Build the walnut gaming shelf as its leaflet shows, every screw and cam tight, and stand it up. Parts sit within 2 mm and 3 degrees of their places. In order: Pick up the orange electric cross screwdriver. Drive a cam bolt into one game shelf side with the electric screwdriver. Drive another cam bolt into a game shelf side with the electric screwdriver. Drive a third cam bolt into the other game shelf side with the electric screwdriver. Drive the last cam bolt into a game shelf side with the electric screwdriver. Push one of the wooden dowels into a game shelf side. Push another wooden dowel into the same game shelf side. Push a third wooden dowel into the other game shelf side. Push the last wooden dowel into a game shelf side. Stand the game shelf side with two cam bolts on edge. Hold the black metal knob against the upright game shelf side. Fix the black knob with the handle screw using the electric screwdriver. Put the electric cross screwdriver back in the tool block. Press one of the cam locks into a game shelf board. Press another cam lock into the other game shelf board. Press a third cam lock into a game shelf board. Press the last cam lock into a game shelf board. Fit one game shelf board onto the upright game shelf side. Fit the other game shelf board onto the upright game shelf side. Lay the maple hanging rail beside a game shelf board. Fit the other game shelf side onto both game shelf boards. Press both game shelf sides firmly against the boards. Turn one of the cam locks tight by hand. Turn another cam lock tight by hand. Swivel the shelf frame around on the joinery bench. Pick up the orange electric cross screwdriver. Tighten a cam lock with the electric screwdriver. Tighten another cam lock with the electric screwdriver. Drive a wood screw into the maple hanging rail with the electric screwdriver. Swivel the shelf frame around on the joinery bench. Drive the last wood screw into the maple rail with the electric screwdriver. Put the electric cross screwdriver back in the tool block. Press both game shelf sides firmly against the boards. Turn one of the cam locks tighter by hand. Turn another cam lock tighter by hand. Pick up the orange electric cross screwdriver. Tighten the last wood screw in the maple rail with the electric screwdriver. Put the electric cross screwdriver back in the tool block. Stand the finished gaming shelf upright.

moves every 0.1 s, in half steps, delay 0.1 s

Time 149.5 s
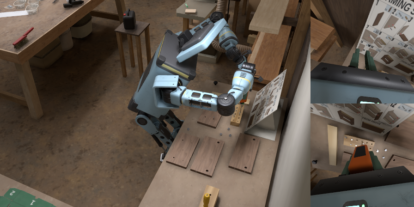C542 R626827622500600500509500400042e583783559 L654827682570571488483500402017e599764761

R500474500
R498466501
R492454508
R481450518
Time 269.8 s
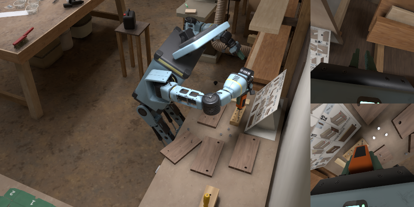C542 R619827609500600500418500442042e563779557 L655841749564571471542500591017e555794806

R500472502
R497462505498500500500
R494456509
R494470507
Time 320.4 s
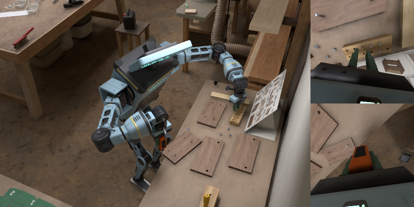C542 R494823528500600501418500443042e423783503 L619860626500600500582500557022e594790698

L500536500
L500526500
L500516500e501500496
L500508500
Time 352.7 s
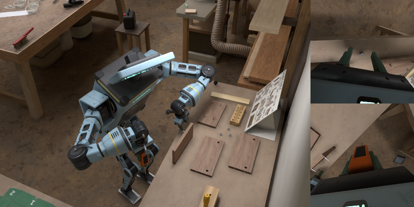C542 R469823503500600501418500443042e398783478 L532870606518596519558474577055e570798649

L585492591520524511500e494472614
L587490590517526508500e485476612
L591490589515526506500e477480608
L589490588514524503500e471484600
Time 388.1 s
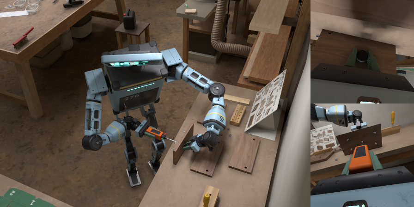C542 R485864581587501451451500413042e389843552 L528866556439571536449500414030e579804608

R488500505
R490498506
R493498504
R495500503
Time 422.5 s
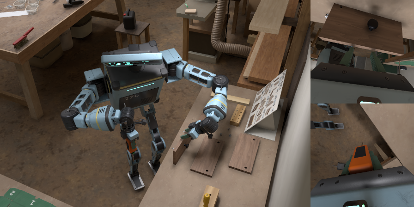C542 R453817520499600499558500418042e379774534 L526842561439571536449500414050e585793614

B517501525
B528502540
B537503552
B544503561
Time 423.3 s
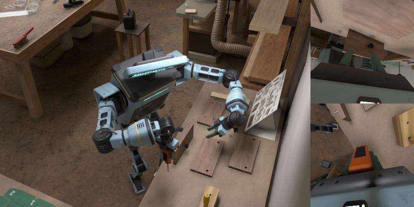C542 R512817499499600499581500441042e437774489 L568842561431571514480500402050e607793631

B543503561
B536503552
B528502540
B518501527
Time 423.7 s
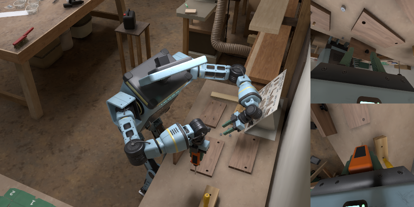C542 R544817496499600499589500455042e471774474 L589843567429570503496500400050e616793642

B508501512
hold
hold
hold
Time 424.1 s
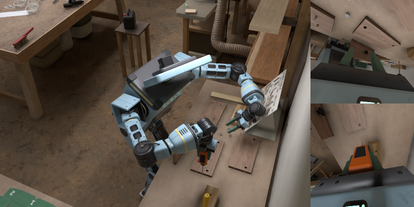C542 R548817497500600499590500457042e476774473 L591842568429571501498500400050e617793643

hold
hold
hold
hold
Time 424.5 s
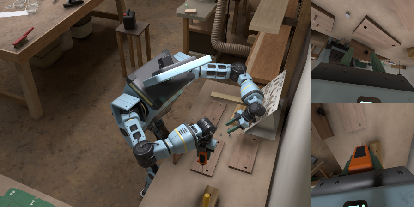C542 R547817497500600499590500457042e476774473 L591842568429571501498500400050e617793643

R505498481
R511500455
R516500426
R522500404
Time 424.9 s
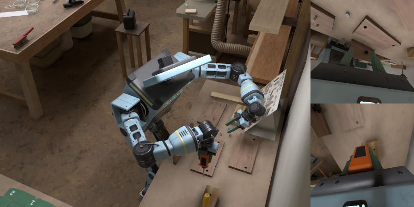C542 R550817487500600499590500457042e476775473 L591842568429571501498500400050e617793643

R523500401500500500500
R520500410
R514500434500500500500
R510498459
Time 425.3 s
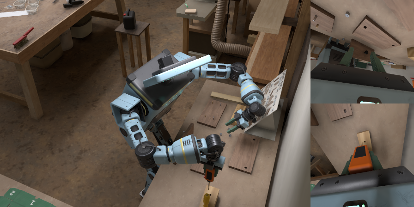C542 R553817470499600499590500457042e478776473 L591842568429571501498500400050e617793643

R506498483
hold
hold
hold
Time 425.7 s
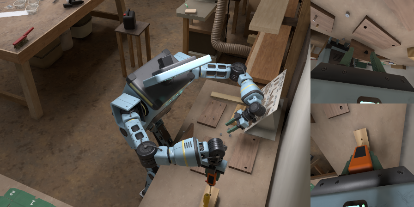C542 R554818466499600499590500457042e479777474 L591842568429571501498500400050e617793643

hold
hold
R498496500
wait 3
R501504504
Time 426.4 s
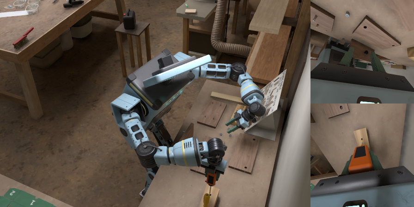C542 R554817466499600499590500457042e479777474 L591842568429571501498500400050e617793643

R502510507e500500500
R504516509e500502500
R505520512e498506500
R504524509e498510500
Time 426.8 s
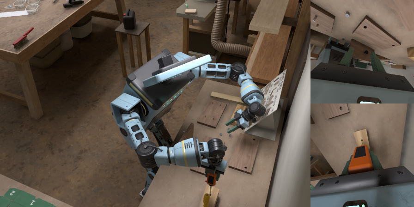C542 R555820467499600499590500457042e479777474 L591842568429571501498500400050e617793643

R503520505
R501516502
R500516502
R500506500500500498500
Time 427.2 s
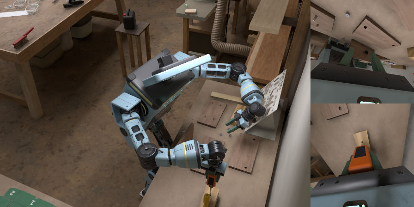C542 R555825468499600499590500457042e479779474 L591843568429571501498500400050e617792643

R500504500
hold
hold
hold
R500506502e502514499 Le503510503
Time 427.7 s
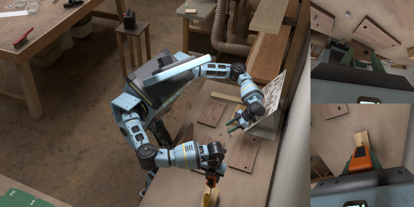C542 R555826468500600499590500457042e479780473 L591842568429571501498500400050e617792643

R500516502e503518497
R500530500e499516498
R500534498
R500542500
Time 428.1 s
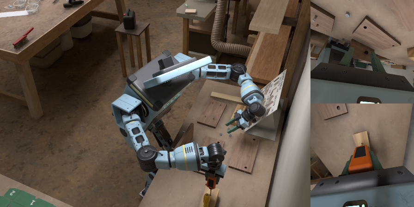C542 R555830469500600499590499457042e479783473 L591842568429571501498500400050e617793644

R500536500
R500526500
R500516500
R500508500
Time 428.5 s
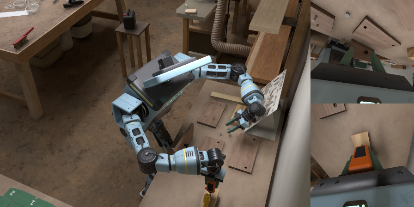C542 R555839468500600499590500457042e479787473 L591842568429571501498500400050e617793643

R500504500
R500502500
hold
hold
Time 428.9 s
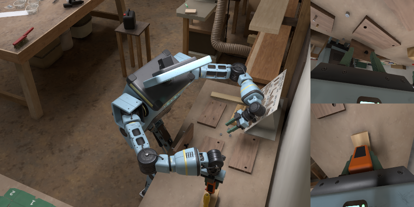C542 R555840468500600499590500457042e479788473 L591842568429571501498500400050e617793643

R500498502500500500530
hold
hold
hold
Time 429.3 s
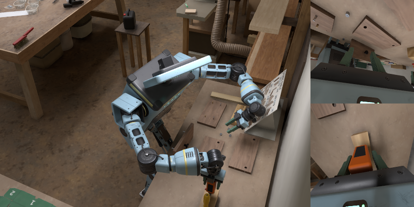C542 R555840469500600499590500457065e479788473 L591842568429571501498500400050e617793643

R500502498
hold
hold
hold
R500486502 L503508505508490494480
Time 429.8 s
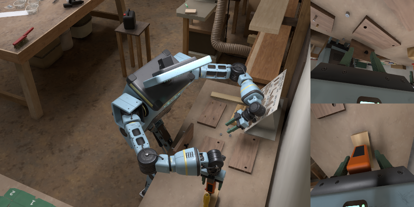C542 R555840468500600499590500457072e479788473 L591842568429571501498500400050e617793643

R500468502 L505518512518476486500
R500444500 L508528518528464478500
R500430500 L509536523535454474500
R500426500 L511538523538446472500
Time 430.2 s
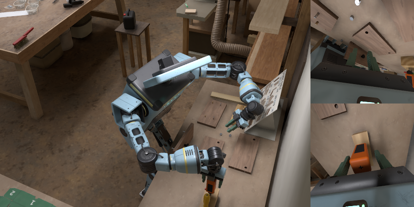C542 R555833469500600499590500457072e479785473 L592846571436577500515512402030e617792647

R500434502e509464504 L513538524536444470500e500474518
R498452500e505470505 L513538524532442471500e500472518
R498470500 L513536524528442470500
R500486500 L513536524524440471500
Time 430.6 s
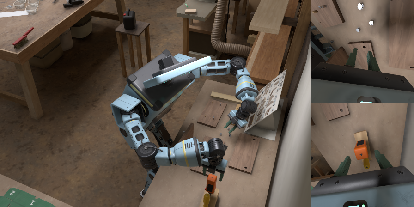C542 R555819469500600499590500457072e480778474 L595855576456590500557528423030e617787652

L512536526522438470500
L514536526518436469500
L513536524514436470500e498484508
L513534524509438471500
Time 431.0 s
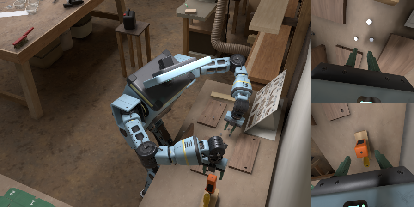C542 R555817469500600499590500457072e480777474 L598863581478598499590520462030e617784655

L511530521506442475500
L508522516505456481500
L505514512503472488500
L503506505501486494500
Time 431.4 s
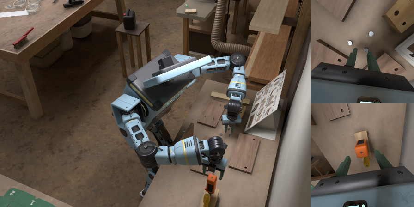C542 R555818469500600499590500457072e480777474 L600869586497600499600503502030e616783656

hold
hold
L507508496
L513518491
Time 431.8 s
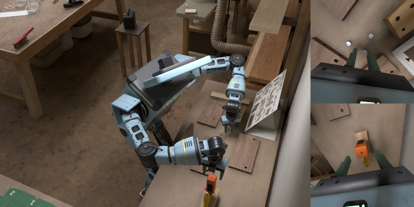C542 R555818469500600499590500457072e480777474 L601870587500600500600500509030e617784656

L515526491
L512528493
L507524496
L500516500
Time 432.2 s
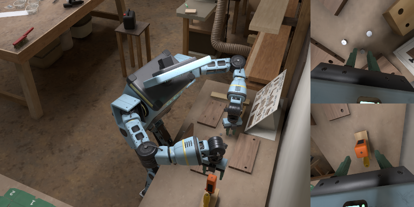C542 R555818469500600499590500457072e480777474 L603876585500600500600500509030e617787653

L500508500
L500502500
hold
L500500500500500500470
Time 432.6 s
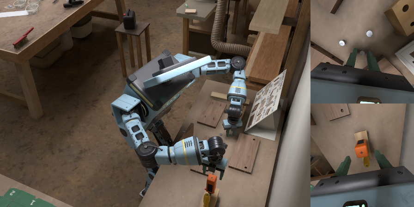C542 R555818469500600499590500457072e480777474 L603877585500600500600500509030e617787653

hold
hold
hold
hold
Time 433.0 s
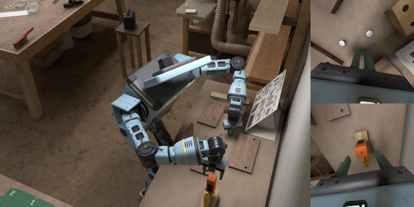C542 R555818469500600499590500457072e480777474 L603877585500600500600500509013e617787653

hold
L500486500
L500472500e499478504
L500460492e499474498
L501456478
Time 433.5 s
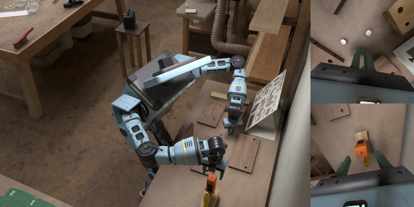C542 R555818469500600499590500457072e480777474 L603873585500600500600500509013e617785653

L509470438500504500500
L516490401500508500500
L519500383500510500500
L519500383500510500500e486510391
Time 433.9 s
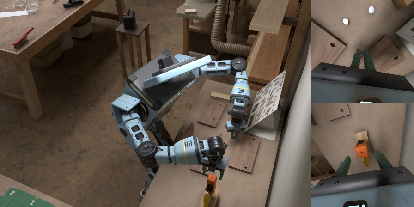C542 R555818469500600499590500457072e480777474 L606868569500600500600500505013e617783643

L518498385498510500500e479510396
L521498384499510498500e470518396
L521500384499510498500e461524391
L518502385500510500500e450528393
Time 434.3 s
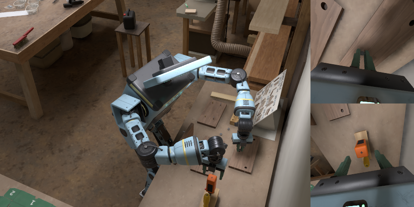C542 R555817469500600499590500457072e480777474 L610868543500600501600500497013e612786619

L517500397498508500500e447528406
L517500414499506498500e443528414
L514500429499506498500
L509500447
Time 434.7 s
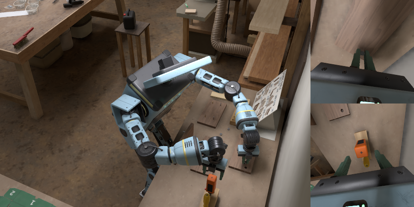C542 R555818469500600499590500457072e480777474 L613868522499600500600501491013e600792597

L508500469500502498500
L505500487
hold
hold
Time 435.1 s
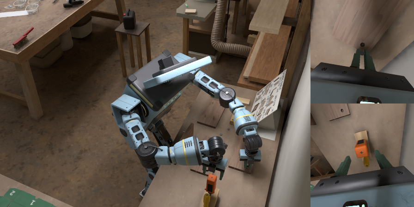C542 R555818469500600499590500457072e480777474 L614868516500600501599500490013e591796588

hold
hold
L499506506
L499514512
L500520516
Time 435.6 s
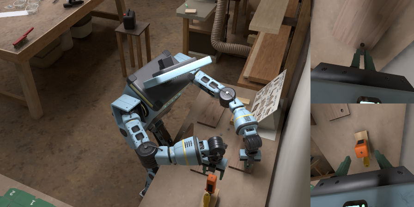C542 R555818469500600499590500457072e480777474 L614869516500600500599500490013e592796589

L498522516498502501500
L499518512
L499514504500500500500
L498510500
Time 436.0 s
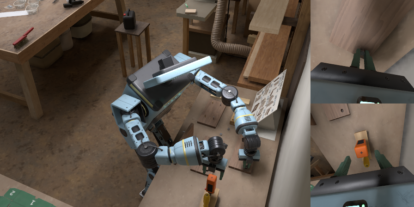C542 R555818469500600499590500457072e480777474 L613873520500600499599500489013e596797593

L498508500
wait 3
L498506500
L498502500
L498500500
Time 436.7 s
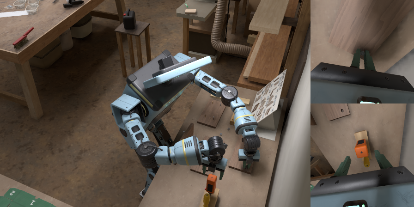C542 R555818469500600499590500457072e480778474 L614873520500600500599500489013e596798592

L498496500
hold
hold
hold
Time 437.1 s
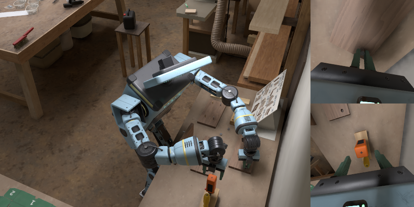C542 R555818469500600499590500457072e480777474 L613873520500600500599500489013e596797592

hold
L500504500
L500506500
L500508500
L502508500
